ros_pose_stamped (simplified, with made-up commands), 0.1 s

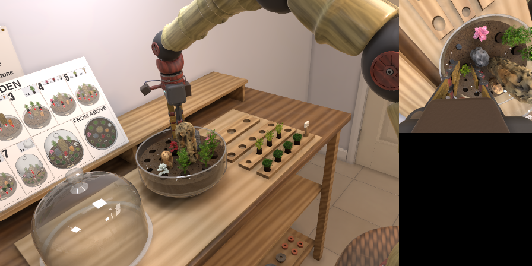R 658 -335 132, 0 1 -100, -61 79 1, 31. Camera 223 422 644, 38 -77 -51, -92 -39 -9
pose: {position: {x: 0.6580, y: -0.3345, z: 0.1324}, orientation: {x: -0.322, y: 0.947, z: 0.003, w: 0.001}}
gripper: {position: 0.0313}

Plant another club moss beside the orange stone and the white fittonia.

pose: {position: {x: 0.6582, y: -0.3350, z: 0.1446}, orientation: {x: -0.322, y: 0.947, z: 0.002, w: 0.002}}
